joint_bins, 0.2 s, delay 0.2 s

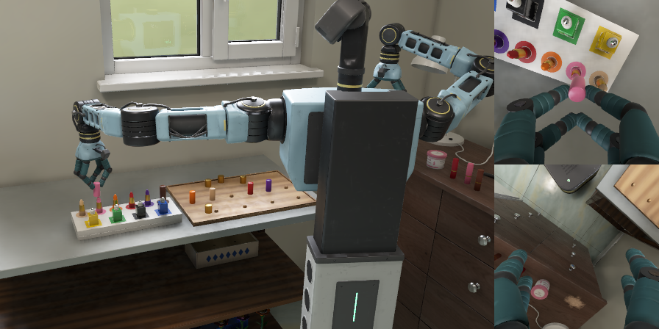R joints 120 58 -94 107 112 -105 -3, 422 -239 1121, 0 0 -100, 57 82 0, 112, tips 19 -66 131, 19 66 131, -19 66 131, -19 -66 131. L joints 100 98 -107 70 91 -83 -79, 312 681 905, 0 0 -100, -63 77 0, 12, tips 18 15 130, 19 -14 130, -19 -5 126, -19 5 127. Torso joints 683. Base. Camera -1201 407 1552, 92 -12 -36, -11 -99 3

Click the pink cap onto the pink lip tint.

128 128 128 128 128 128 128 255 128 128 128 128 128 128 128 128 128 128 128 128 128 128 128 129 128 128 128 0 128 128 128 128 128 128 128 128 128 128 128 128 128 128 128 128
